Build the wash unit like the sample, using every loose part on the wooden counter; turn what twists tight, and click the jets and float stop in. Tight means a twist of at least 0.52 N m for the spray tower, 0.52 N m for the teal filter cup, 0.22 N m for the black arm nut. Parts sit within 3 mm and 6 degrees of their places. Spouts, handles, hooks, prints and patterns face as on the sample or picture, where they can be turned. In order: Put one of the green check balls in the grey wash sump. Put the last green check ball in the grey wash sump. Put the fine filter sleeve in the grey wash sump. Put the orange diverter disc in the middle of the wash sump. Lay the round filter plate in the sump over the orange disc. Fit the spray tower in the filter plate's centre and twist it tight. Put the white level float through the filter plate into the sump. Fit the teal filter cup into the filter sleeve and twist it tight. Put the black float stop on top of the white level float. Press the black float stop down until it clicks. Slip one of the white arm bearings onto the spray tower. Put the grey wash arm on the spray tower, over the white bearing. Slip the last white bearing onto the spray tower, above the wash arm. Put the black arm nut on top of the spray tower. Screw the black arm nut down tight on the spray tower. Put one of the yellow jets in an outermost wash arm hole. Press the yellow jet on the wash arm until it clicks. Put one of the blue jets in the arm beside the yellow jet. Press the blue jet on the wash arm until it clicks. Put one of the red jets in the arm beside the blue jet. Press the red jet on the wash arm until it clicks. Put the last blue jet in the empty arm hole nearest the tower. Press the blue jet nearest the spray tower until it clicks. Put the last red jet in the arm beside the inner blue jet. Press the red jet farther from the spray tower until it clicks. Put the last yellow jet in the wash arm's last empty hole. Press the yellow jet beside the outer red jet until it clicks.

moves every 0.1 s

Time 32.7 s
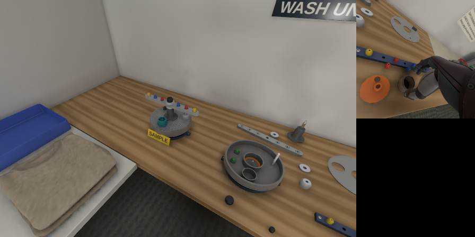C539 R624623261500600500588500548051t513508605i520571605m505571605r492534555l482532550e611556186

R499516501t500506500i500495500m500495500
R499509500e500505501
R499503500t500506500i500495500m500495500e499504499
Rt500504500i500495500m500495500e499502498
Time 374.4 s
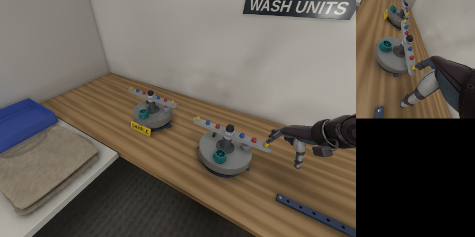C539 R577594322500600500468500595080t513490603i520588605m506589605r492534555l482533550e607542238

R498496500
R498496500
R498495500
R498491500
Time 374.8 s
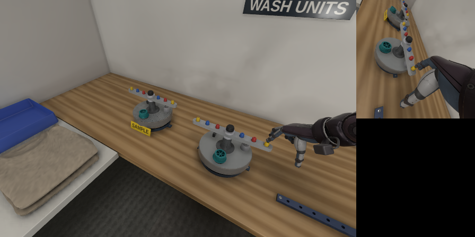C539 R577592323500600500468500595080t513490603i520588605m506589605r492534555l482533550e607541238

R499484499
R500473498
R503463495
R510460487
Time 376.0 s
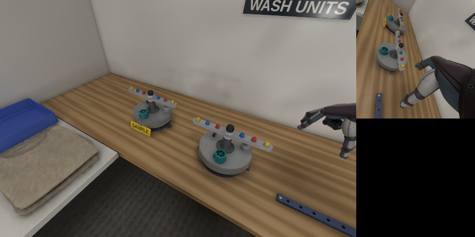C539 R586570313500600500468500595080t513490603i520588605m506590605r492534555l482533550e609534227

hold
hold
hold
hold
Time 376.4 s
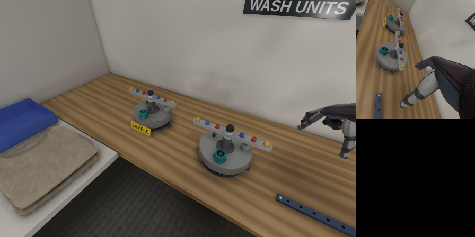C539 R586570313500600500468500595080t513490603i520588605m506590605r492534555l482533550e609534227

hold
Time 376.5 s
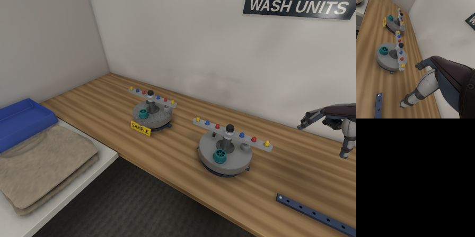C539 R586570313500600500468500595080t513490603i520588605m506590605r492534555l482533550e609534227

hold
hold
hold
hold
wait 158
done
